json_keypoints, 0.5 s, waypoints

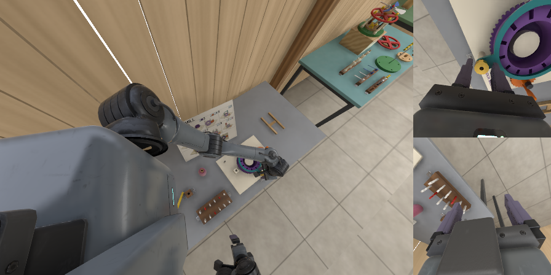R 253 -197 220, 0 0 -100, 0 -100 0, 94. L 527 107 87, 0 0 -100, 8 100 0, 40. Base. Head 80 68. Camera 170 56 956, 6 37 -93, 98 -17 0
{"right": {"points": [253.5, -196.7, 340.0, 253.4, -139.7, 220.0, 253.4, -253.7, 220.0]}, "left": {"points": [527.4, 107.1, 206.9, 529.7, 136.6, 86.8, 524.8, 76.8, 87.0]}, "base": [0.0, 0.0, 0.000], "head": [1.397, 1.188]}

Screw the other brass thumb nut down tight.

{"right": {"points": [253.7, -196.7, 340.1, 253.7, -139.7, 220.1, 253.7, -253.7, 220.1]}, "left": {"points": [527.6, 107.0, 207.6, 501.2, 120.8, 87.6, 554.1, 92.5, 87.7]}, "base": [0.1, 0.0, 0.000], "head": [1.396, 1.188]}
